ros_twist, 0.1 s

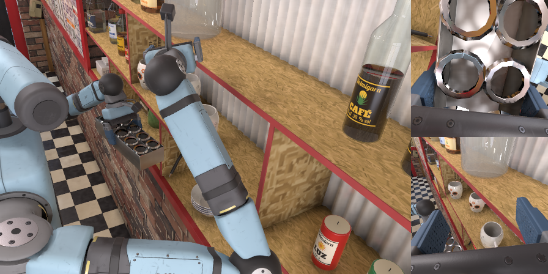R 446 -64 601, 51 86 -7, 84 -48 24, 94. L 390 206 224, 9 -39 -92, -98 -22 0, 90. Camera 120 -773 878, 43 72 -55, 88 -48 6

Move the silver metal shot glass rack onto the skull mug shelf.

right_twist: {linear: {x: 0.000, y: 0.001, z: 0.000}, angular: {x: 0.00, y: 0.00, z: 0.00}}
right_gripper: {position: 0.094}
left_twist: {linear: {x: 0.028, y: -0.222, z: 0.099}, angular: {x: 0.00, y: 0.00, z: -0.32}}
left_gripper: {position: 0.071}
